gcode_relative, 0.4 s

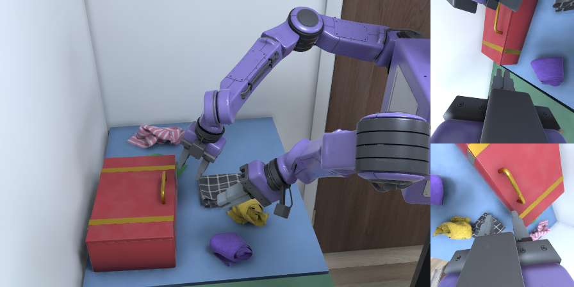R 615 27 164, 37 -8 -92, 89 -27 38, 41. L 516 168 189, 82 2 -57, -56 -14 -82, 5. Base. Camera 435 950 890, 10 -82 -57, -99 -11 -2

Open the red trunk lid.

T1 G91 G1 X22.5 Y14.9 Z6.5 A-2.5 B-6.6 C13.2 S41.3
T2 G91 G1 X11.1 Y1.7 Z8.7 A3.8 B-12.7 C-3.6 S7.5
